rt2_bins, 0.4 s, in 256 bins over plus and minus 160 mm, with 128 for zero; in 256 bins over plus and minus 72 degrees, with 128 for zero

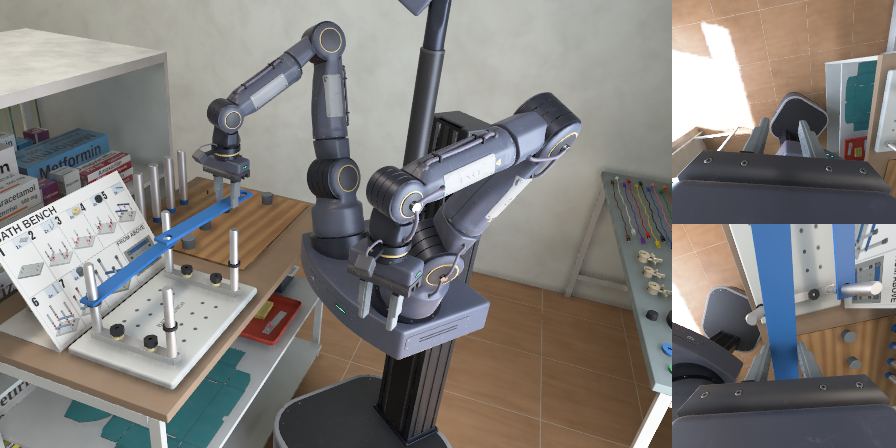R 321 -288 994, -1 -1 -100, 51 -86 0, 37. L 296 338 1064, 0 0 -100, 43 -90 0, 42. Base. Camera 765 898 1618, -48 -74 -47, -86 51 8

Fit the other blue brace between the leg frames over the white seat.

0 163 189 121 128 128 138 255 128 128 128 128 128 128 158 128 128 128
